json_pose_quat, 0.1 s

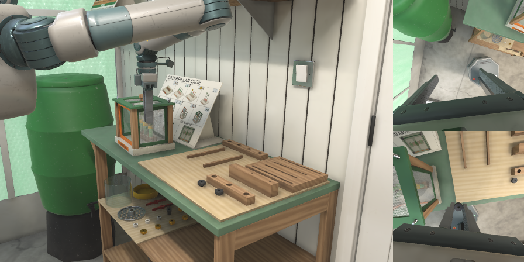R 465 -240 168, -1 0 -100, -67 -74 1, 25. L 397 419 339, 0 0 -100, 0 -100 0, 128. Base. Camera -484 -1012 456, 83 50 -26, 52 -86 0
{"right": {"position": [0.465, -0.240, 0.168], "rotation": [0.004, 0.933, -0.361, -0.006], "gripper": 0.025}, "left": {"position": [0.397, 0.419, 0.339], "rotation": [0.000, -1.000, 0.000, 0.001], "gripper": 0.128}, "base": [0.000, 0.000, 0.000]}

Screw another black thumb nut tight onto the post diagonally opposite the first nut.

{"right": {"position": [0.481, -0.208, 0.201], "rotation": [0.003, 0.987, -0.159, -0.009], "gripper": 0.000}}
